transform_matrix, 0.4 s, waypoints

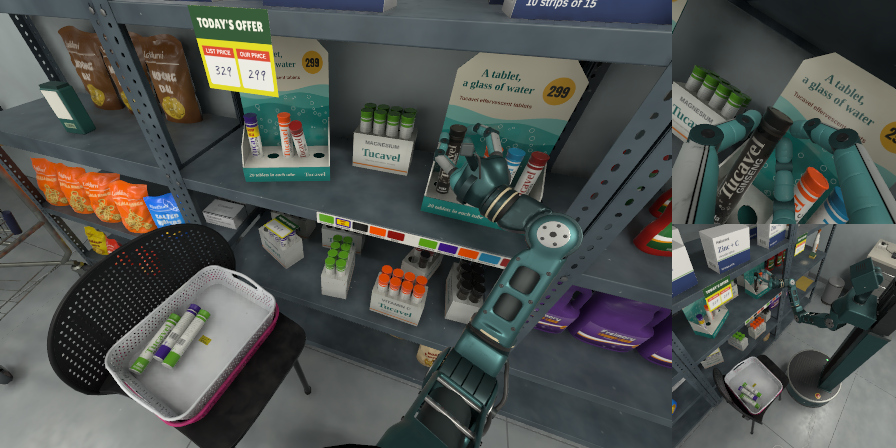R 681 -151 585, 97 14 20, 12 -99 8, 26, tips 0 -36 157, 14 8 153, -9 5 152. Base. Head 9 43. Camera 112 13 851, 73 12 -68, 16 -99 0
matrix: -0.212 0.121 0.970 0.681 0.057 -0.989 0.136 -0.151 0.976 0.084 0.202 0.585; gripper: 0.026; thumb: 0.000 -0.036 0.157; index: 0.014 0.008 0.153; middle: -0.009 0.005 0.152
base: 0.000 0.000 0.000
head: 0.161 0.742

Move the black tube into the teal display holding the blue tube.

matrix: -0.250 0.075 0.965 0.680 0.068 -0.993 0.095 -0.150 0.966 0.090 0.243 0.594; gripper: 0.023; thumb: 0.000 -0.034 0.156; middle: -0.008 0.004 0.151
